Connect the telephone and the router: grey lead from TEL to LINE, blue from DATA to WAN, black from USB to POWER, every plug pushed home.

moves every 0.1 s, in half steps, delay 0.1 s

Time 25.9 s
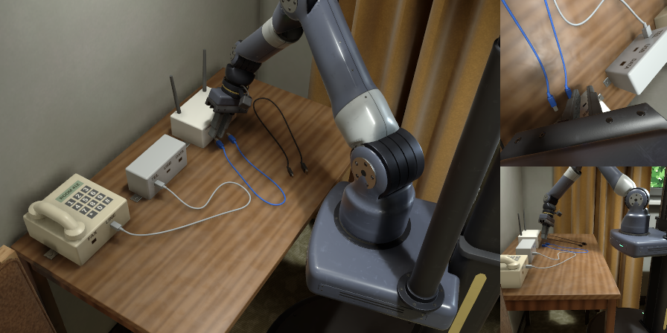C544 R482756545465590475427457447016e531635514

R512526519
R507514510
R506508506
hold
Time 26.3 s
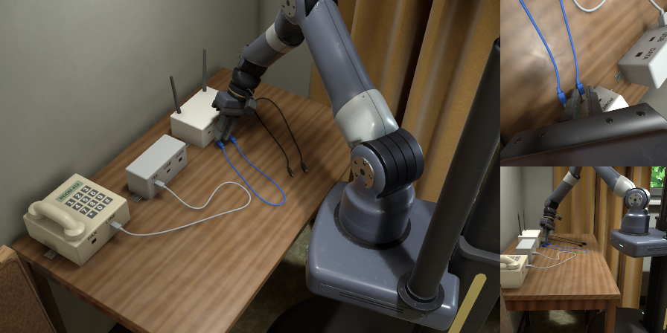C544 R484761549464590475426456449016e532640519

hold
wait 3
R500498497
hold
hold
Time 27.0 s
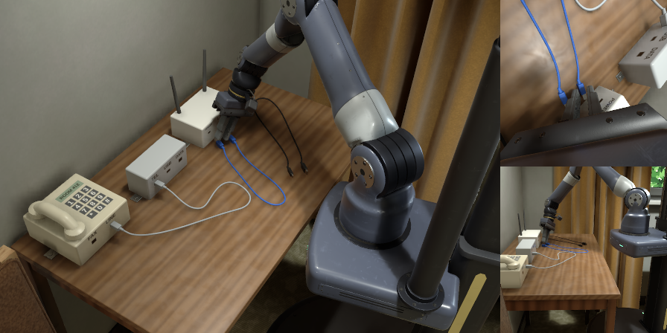C544 R484761549464590475426456449016e532641520

hold
R501508501499502501500
R503516503
R504518502
R503512500
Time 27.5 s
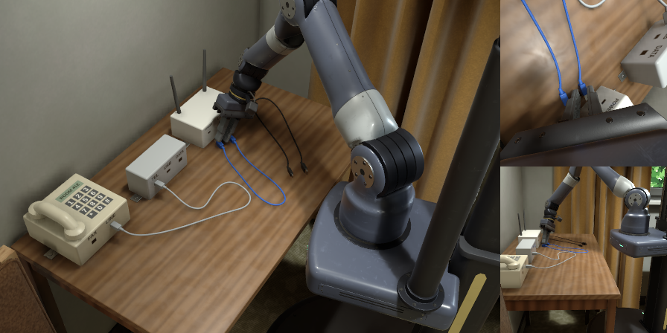C544 R484764550464590474426456449016e532643521

R500508500
R500508500
R496504496
R493502493
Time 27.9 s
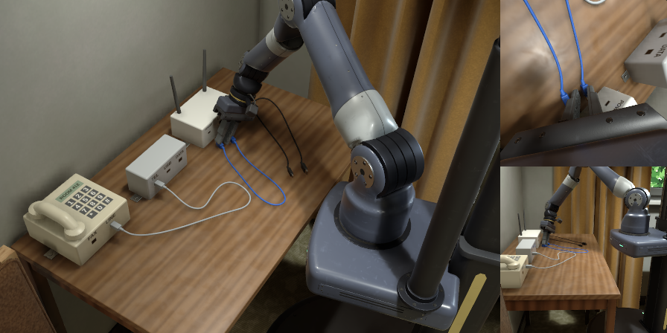C544 R484765550464590474426456449016e531644522

R489504491
R490506493503500497500
R494508494507500490500
R499508496512500483500
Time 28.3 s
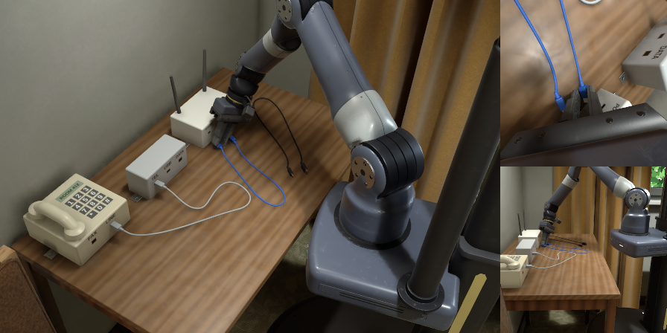C544 R482766548465590476425457449017e530644521

R500504497509500486500
hold
hold
R500502497501500499497
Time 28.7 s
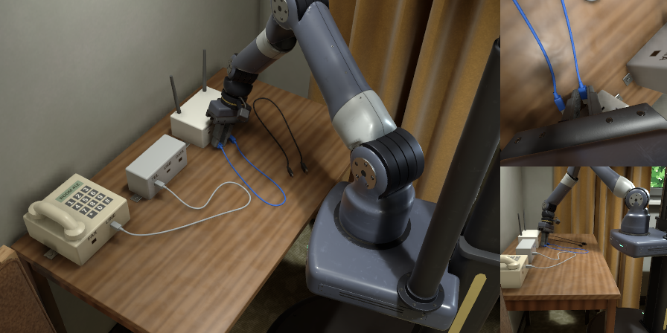C544 R482766548472594480423466447016e527642518

R499502496507500490500
R497502494513500479500
R494502494516500474500
R496502496518500475500
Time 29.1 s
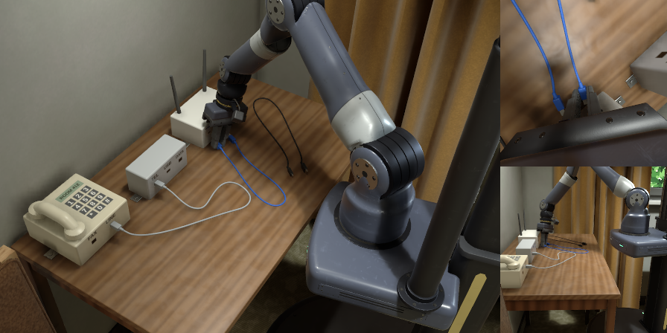C544 R481767547484598489419481445014e523641514

R497502497518500475500
R497502497516500476500
R499502499510500485500
hold
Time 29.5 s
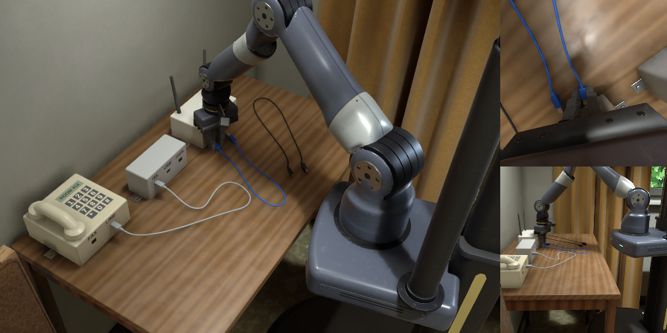C544 R480767547500600500417500444014e518642509

hold
R506482492499498501493
R510462479500494500493
R511440459501484501493
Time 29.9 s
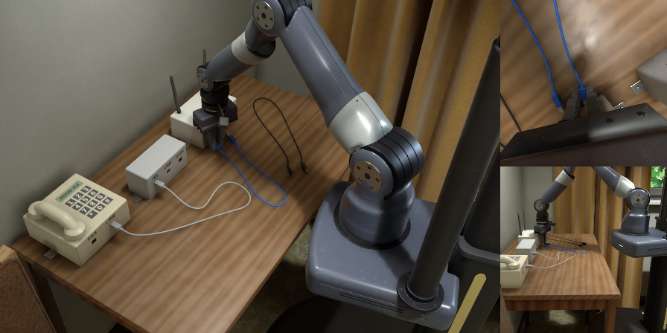C544 R481765546500600499418500443013e518640509

R504430438500476500500
R492446419500472500500
R478470405500468500500
R464490401500468500500
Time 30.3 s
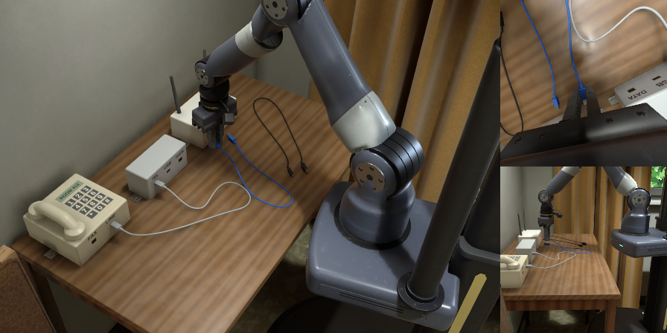C544 R480753531500600500430500429013e522628498

R456502410497472500500
R452514438497478500500
R453520470499484501500
R463518496
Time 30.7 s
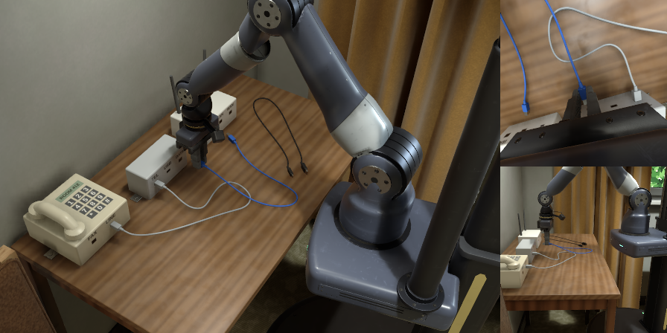C544 R469755514500600500446500416013e514629488

R477512508500498500500
R487506510
R494502506
R497500503
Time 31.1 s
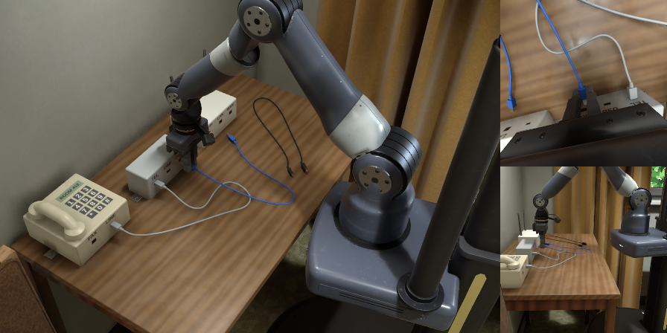C544 R465757516500600500447500415013e512631489

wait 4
R503498500
hold
hold
R502500514501498504500
R502502526
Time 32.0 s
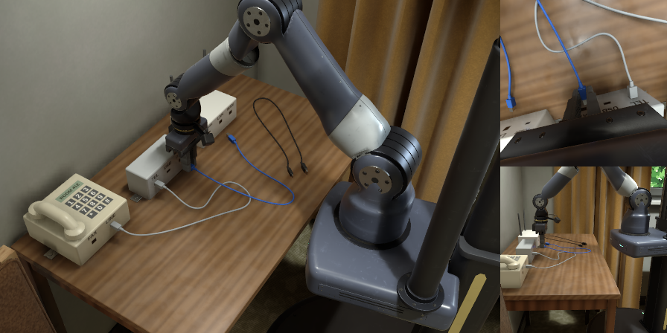C544 R465757516500600500447500415013e512632489

R499502523
R494502511501500501500
R494506506
R493506504
